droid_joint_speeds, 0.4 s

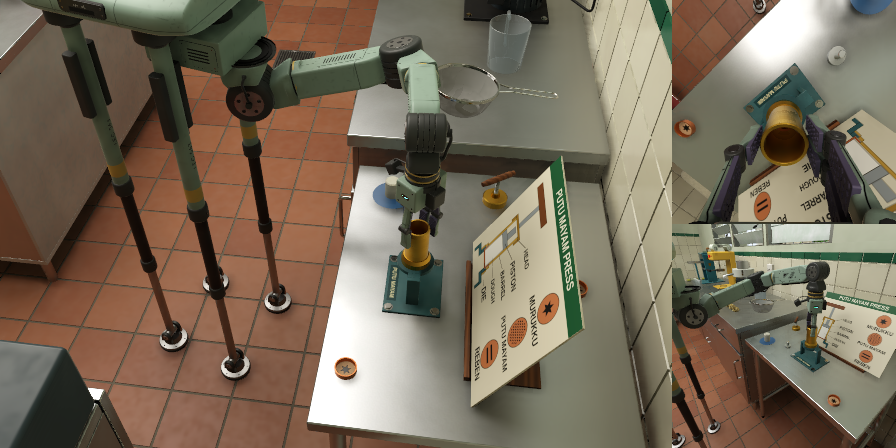R joints -23 104 79 90 76 101 135, 714 -216 166, 0 0 -100, 41 91 0, 51. Torso joints 604. Base. Camera 986 -1131 1131, -31 64 -70, 91 41 -3

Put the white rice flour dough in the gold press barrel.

[0.00, 0.01, -0.01, -0.01, -0.01, 0.01, 0.00, 0.48, 0.000, 0.000, 0.000, 0.000]
